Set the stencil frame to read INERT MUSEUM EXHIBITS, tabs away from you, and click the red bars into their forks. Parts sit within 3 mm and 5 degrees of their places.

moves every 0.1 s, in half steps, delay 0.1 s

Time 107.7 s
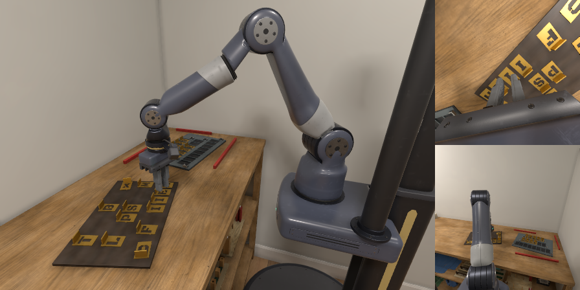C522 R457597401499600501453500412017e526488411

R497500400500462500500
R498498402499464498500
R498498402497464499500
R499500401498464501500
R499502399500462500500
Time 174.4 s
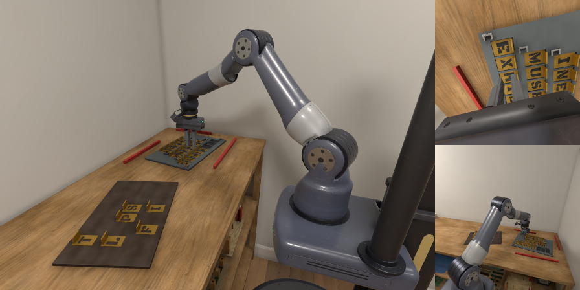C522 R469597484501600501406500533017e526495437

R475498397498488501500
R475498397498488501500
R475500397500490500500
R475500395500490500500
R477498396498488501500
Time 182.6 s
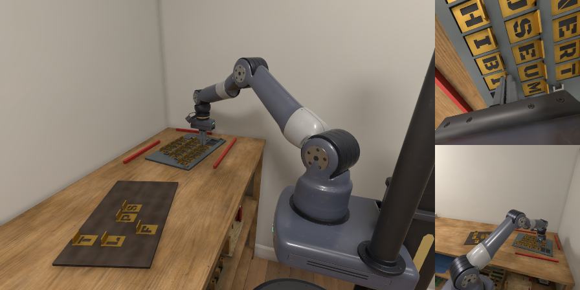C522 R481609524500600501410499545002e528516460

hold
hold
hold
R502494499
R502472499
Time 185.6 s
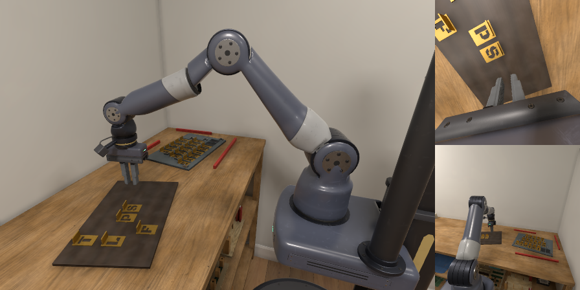C522 R431597411500600501401500515017e507499403

R456498402500492500500
R456500402500492500500
R457502401498492501500
R458504402499492503500
R462508414499492503500
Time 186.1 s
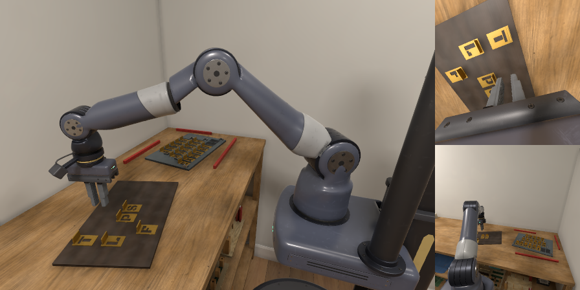C522 R418597384500600501400500507017e498509390

R470514432500494500500
R482518458500496500500
R491516476
R496508491
hold
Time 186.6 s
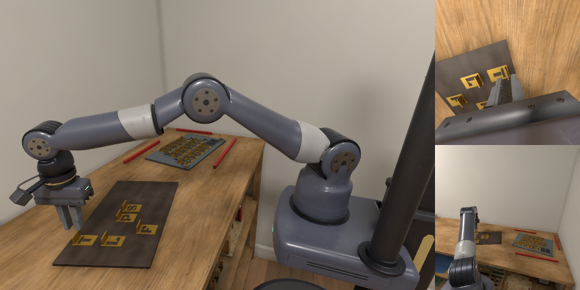C522 R411601367500600501400500502017e493521382

R503498501
hold
R503500501
R503512501498500501500
R504526500
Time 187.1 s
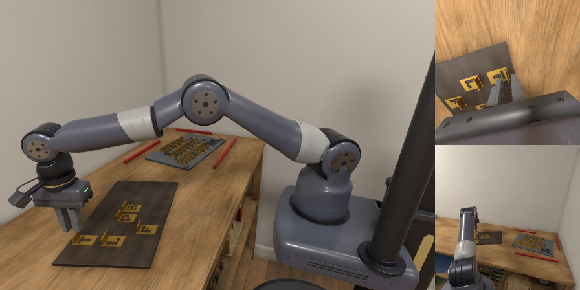C522 R411602367499600501400499502017e493522381

R504528500
R503518501
R503508501
hold
hold
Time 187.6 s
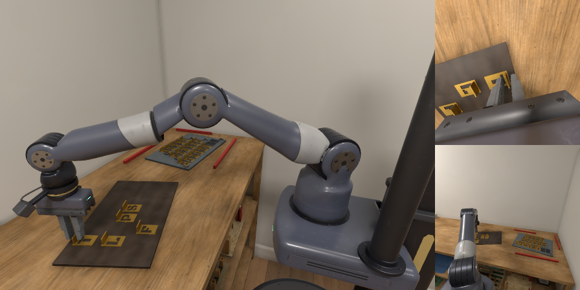C522 R411607367499600500400499502017e492524381

R503498501500500500483
hold
R503500501
hold
hold
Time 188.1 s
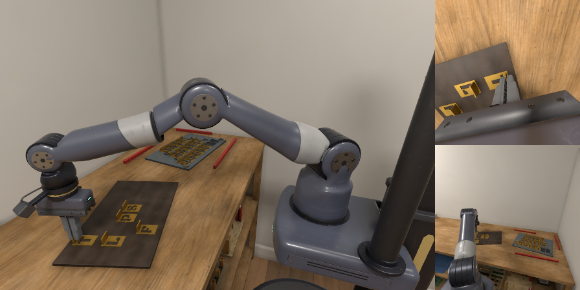C522 R411608367499600500400499502002e492524381

hold
R503476501
R504454505
R509446520
R520458542498502501500
R533472571500506500500
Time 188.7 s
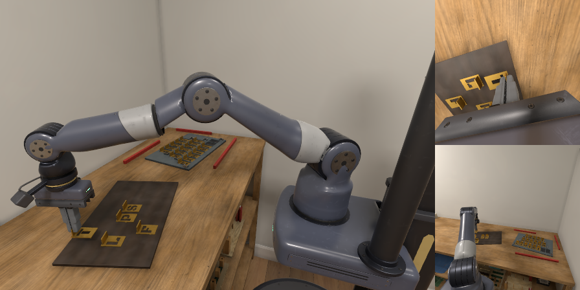C522 R413600369499600500400499502002e495517384

R545482590500508500500
R547492599500508500500
R547496599500508500500
R548498601501508497500
R548498601502508499500
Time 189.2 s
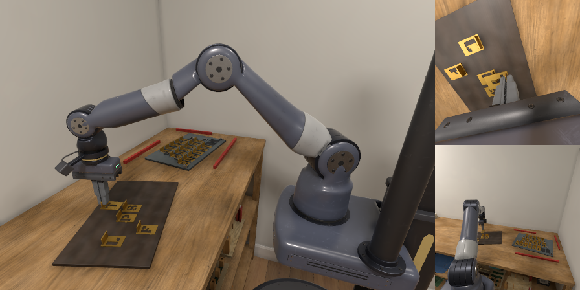C522 R423597394499600500400499510002e503503397

R547498599500506500500
R549498599500506500500
R547498599500508500500
R547498599500508500500
R547498599502508499500
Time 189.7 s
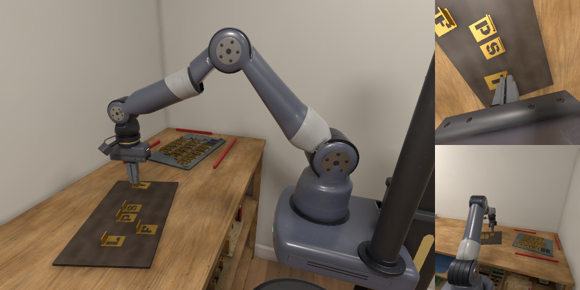C522 R434597418499600500401499516002e509497407

R547498599502508499500
R547498599500508500500
R548498597500508500500
R546498598502506499500
R547498599502506499500
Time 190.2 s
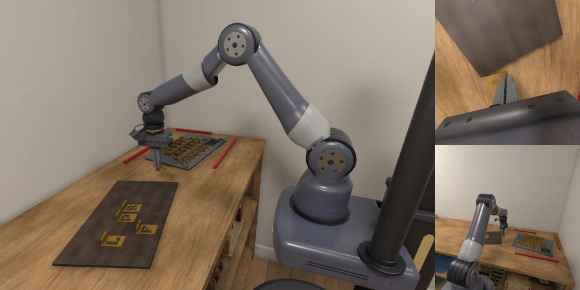C522 R448597448499600500403499524002e517494422

R547498599500508500500
R547498599500508500500
R546498598500508500500
R546498598502508499500
R544498598502508499500
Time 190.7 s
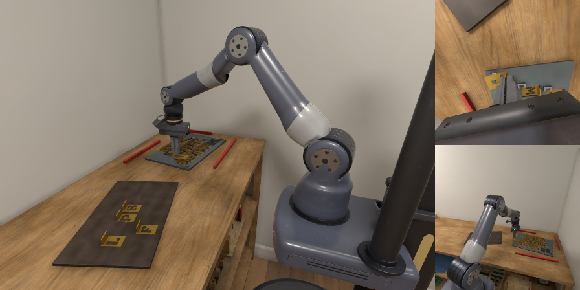C522 R459597473500600500404500529002e521496432

R544498598500508500500
R546500598501508502500
R546498598503506501500
R546498598502506499500
R546498598500508500500
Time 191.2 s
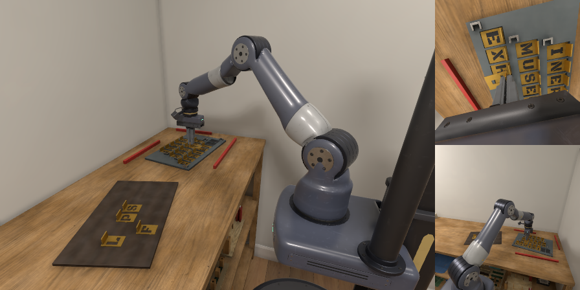C522 R471597500499600500407499536002e526501445

R547502599500508500500
R544504597502508499500
R538510584502506499500
R532516569500504500500
R523518544501504502500
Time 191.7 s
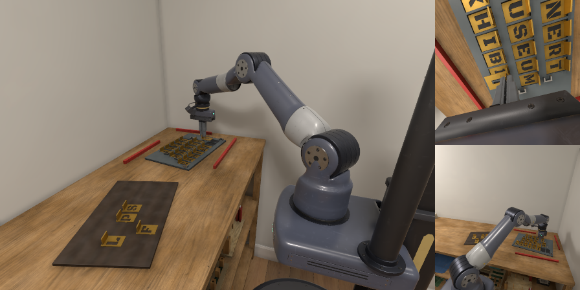C522 R482598526500600500409500542002e530513460

R514518524
R504510509
hold
hold
hold
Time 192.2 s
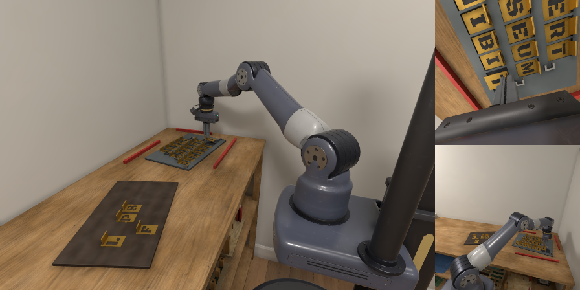C522 R486602533499600501410499544002e531519464

R503510496
R504522498
R502524499
R502518499
R501514497
R501512497
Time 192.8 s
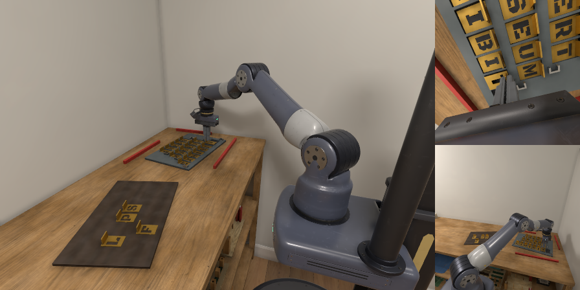C522 R486607533499600501410499544002e530521465

hold
R502500499
hold
hold
R501498497499502498515
hold
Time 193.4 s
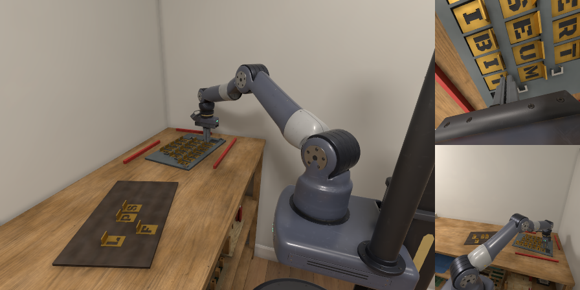C522 R486609533499600501410499544002e530521465

hold
hold
R502492499
R502472499
R500452496
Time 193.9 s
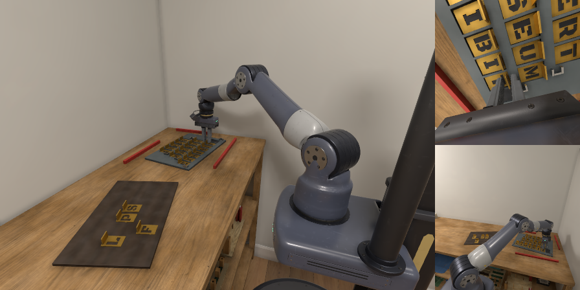C522 R486608533500600500411500545017e530522465

R493446481501498502500
R485456459500494500500
R474470431500492500500
R464484409500492500500
R459492400500492500500
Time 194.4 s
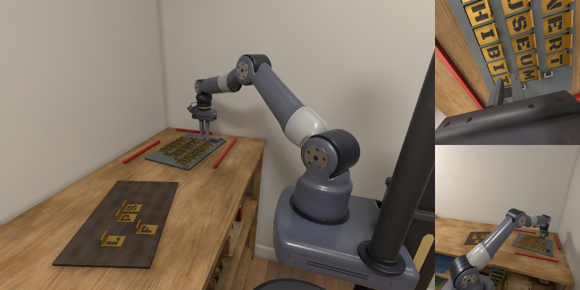C522 R481597522500600501409500541017e529509456

R459498400500490500500
R460498402500490500500
R461498399500492500500
R461498399500492500500
R459498400498490501500
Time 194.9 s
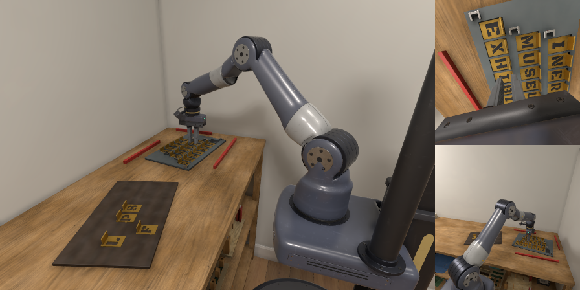C522 R471597498500600501406500534017e526500444

R460500402498490501500
R460500402500490500500
R460498402500490500500
R460498402498490501500
R460498402498492501500
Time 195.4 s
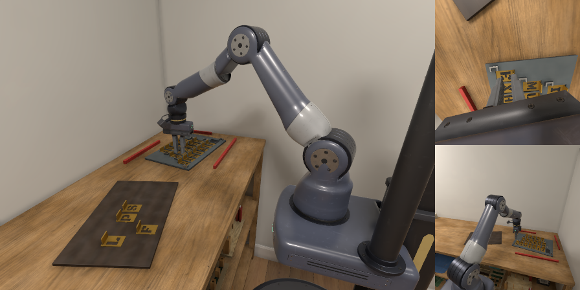C522 R460597471500600501403500525017e521494431

R461498403500492500500
R460498402500490500500
R461500403498490501500
R460498402498490501500
R460498402500490500500
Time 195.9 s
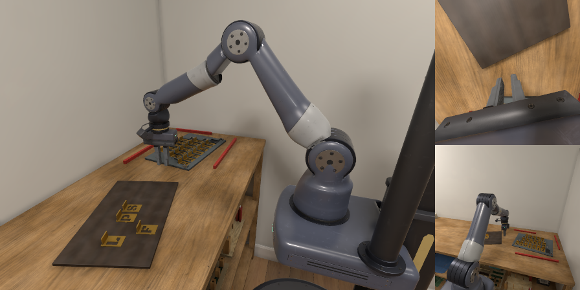C522 R447597441500600501401500516017e515493416

R460498402500490500500
R458500402498490501500
R459500404498492501500
R462504405498492501500
R467510416500492500500
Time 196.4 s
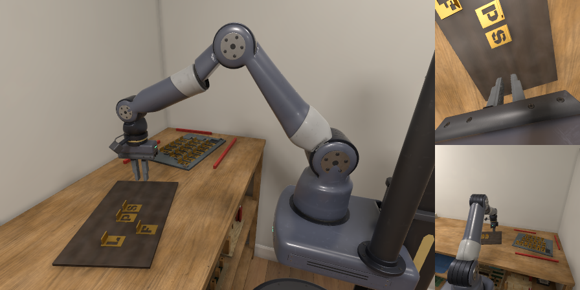C522 R437597417500600501400500508017e510496406

R473516433500492500500
R483518455
R491518476
R498510492
hold
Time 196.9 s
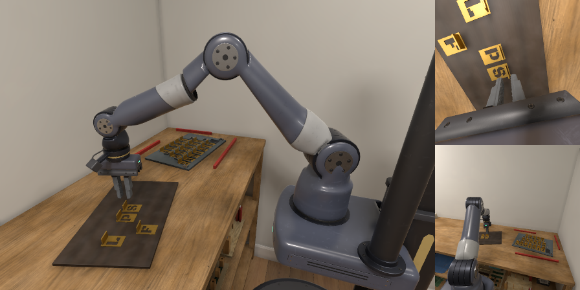C522 R430601401500600501400500503017e505501399

hold
R503498501
hold
hold
R504498503
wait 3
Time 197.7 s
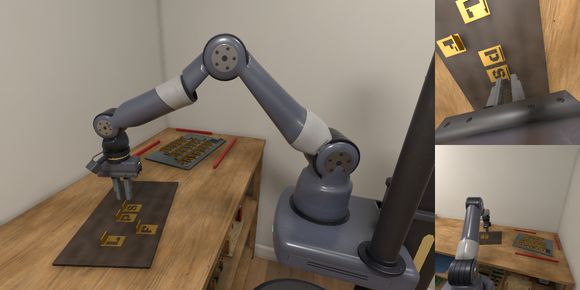C522 R430602401500600500400500503017e505501399

R501512502499498503500
R499526503
R501526502
R501518502
hold
R503502501
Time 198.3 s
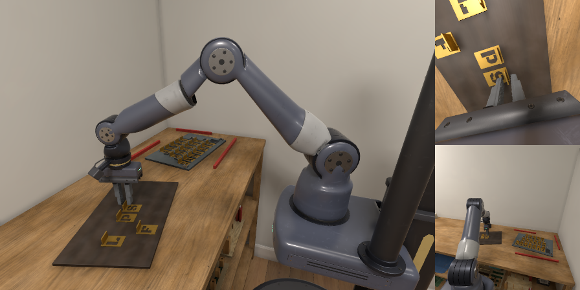C522 R430607401499600500400499502017e503503399

R503498501500500500483
R503500501
hold
hold
hold
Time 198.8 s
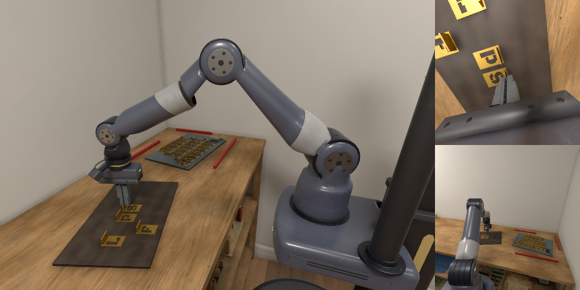C522 R430607401499600500400499502002e503503399

hold
R503476501
R504454505
R509448520
R519458540500504500500
R530472568500506500500
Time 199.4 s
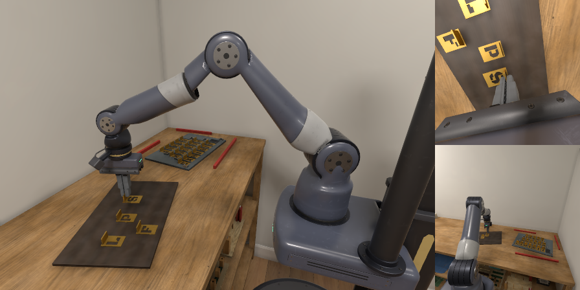C522 R431599404499600500400499502002e506500400

R541486587500508500500
R545494596500508500500
R544496598500508500500
R544498598502510499500
R545498600502510499500
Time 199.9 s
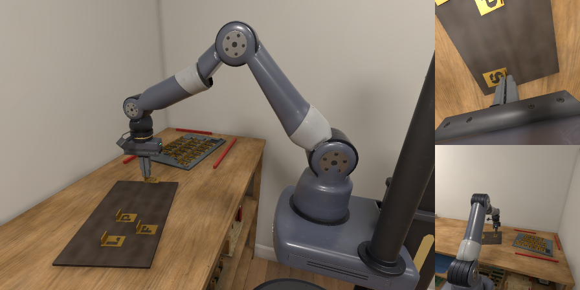C522 R443597431499600500401499511002e514494412

R544498598500508500500
R546498598500508500500
R546500598500510500500
R544498598500510500500
R543498597502508499500
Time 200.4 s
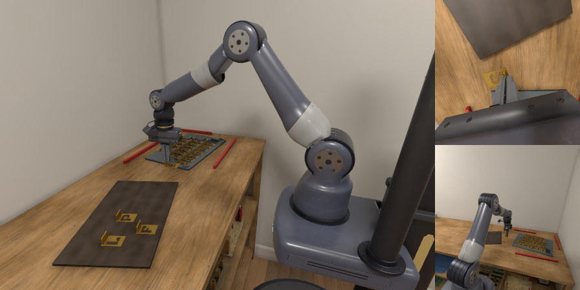C522 R453597455499600500402499519002e518493422

R543500597502508499500
R543500597500508500500
R544498598500508500500
R544498598500510500500
R544498598502510499500
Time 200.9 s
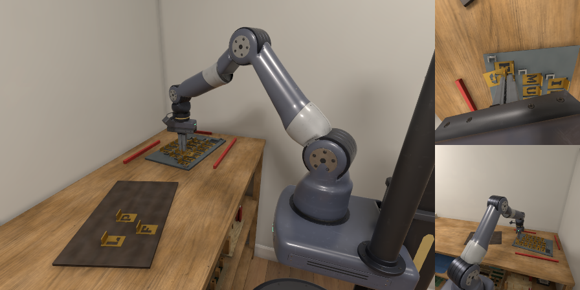C522 R465597482499600500403499526002e523496435

R544498597502508499500
R544498598501508502500
R544498598501508502500
R544498598502510499500
R544500597502510499500
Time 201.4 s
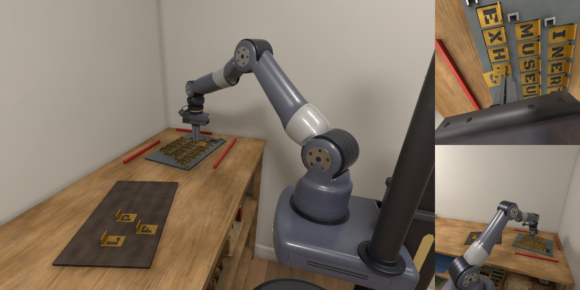C522 R476597509499600500406499534002e528502449

R544500597500508500500
R544500597500508500500
R543504595500508500500
R537510582502508499500
R529516566502506499500
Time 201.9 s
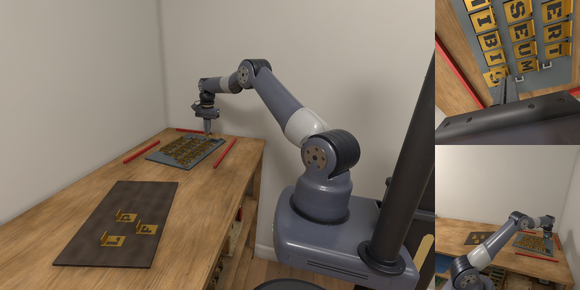C522 R488598537500600500409500542002e532521466

R521518543
R511518524501502502500
R504510509
hold
hold
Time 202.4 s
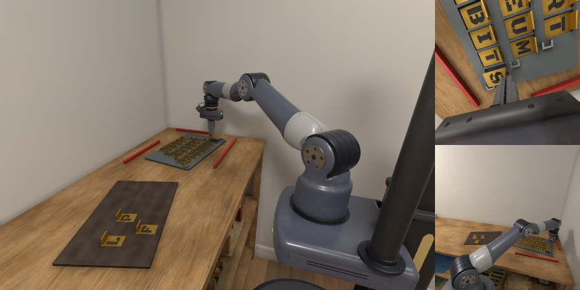C522 R491602544499600501410499544002e533529471

hold
hold
hold
R500496496
hold
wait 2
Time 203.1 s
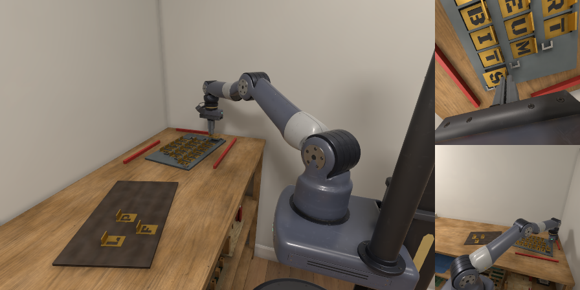C522 R491602543499600501410499544002e533529470

R502512499
R504524498499502498500
R504526498
R501518497
R501514497
R501512497
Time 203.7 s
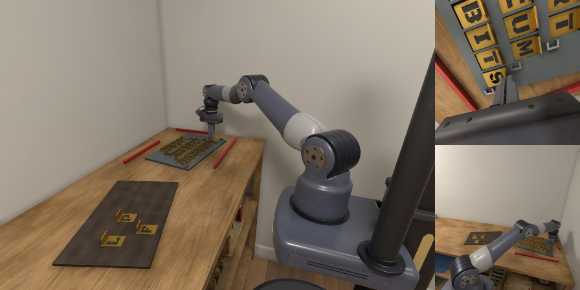C522 R491607544500600500410500545002e533531471

hold
hold
hold
R502498499501500502515
hold
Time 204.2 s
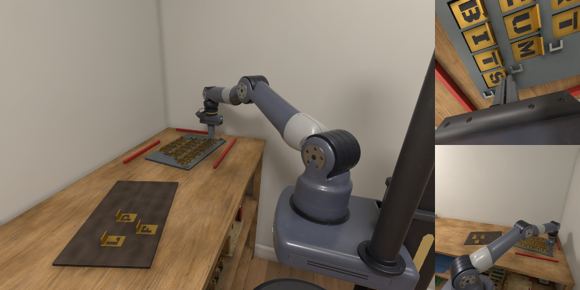C522 R491609543500600500410500545002e533532471

R502498499500500500500
hold
hold
hold
R501484497
R501460497
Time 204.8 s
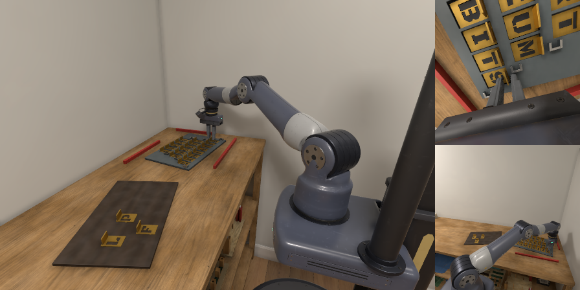C522 R491609544500600500410500545017e533531471

R493446490501500502513
R480450476
R461462454502498504500
R440476433503498505500
R429488421503498505500
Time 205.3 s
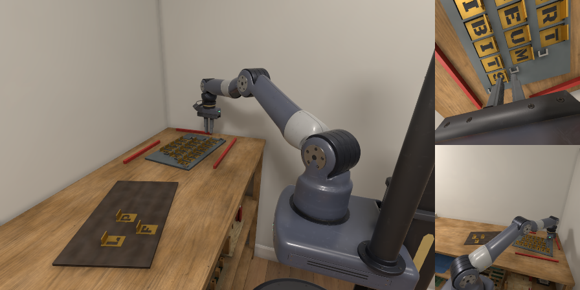C522 R486598539498600501410498544017e532523467

R427496420503498505500
R424496419503498507500
R424496419502498508500
R425498421502498508500
R427498420503498505500
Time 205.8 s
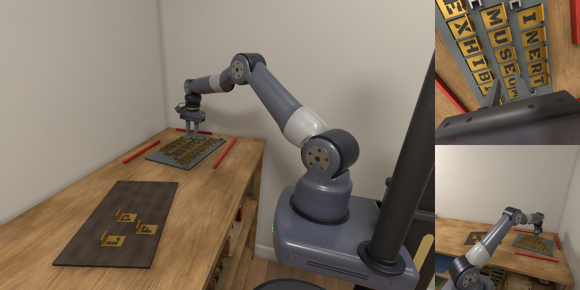C522 R464597515491600503410491542030e523511452

R427498420503496505500
R425498421502496508500
R427498421502498508500
R427496420503498507500
R425498421503498507500
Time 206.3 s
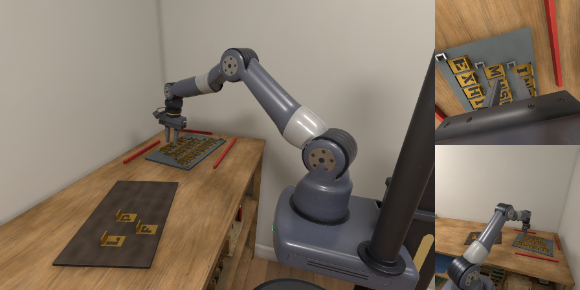C522 R446597496486599505409485540030e516508443

R427498420502498508500
R427498421501498506500
R426498422503498505500
R425498421503498507500
R425498421502498508500
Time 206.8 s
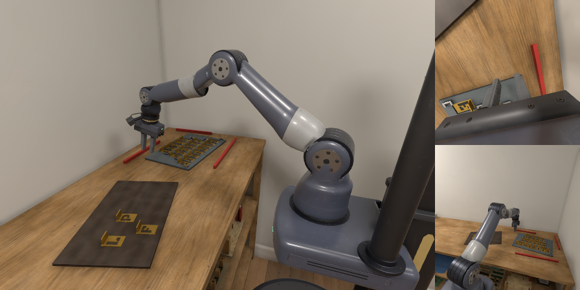C522 R423597472480598508410478537030e506511430

R425498421502496508500
R426498422503496507500
R427498421503498507500
R427500421502498508500
R431502429502498508500
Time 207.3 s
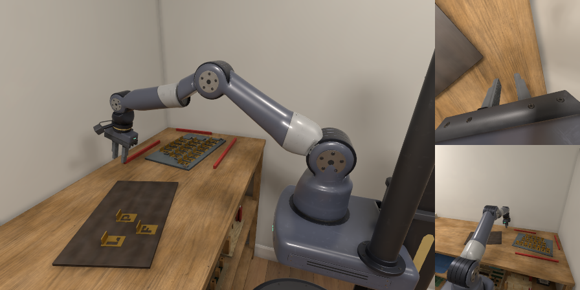C522 R404596452474596509410472535030e498518422

R442506439503498505500
R459510455502498504500
R474510473
R488506488
hold
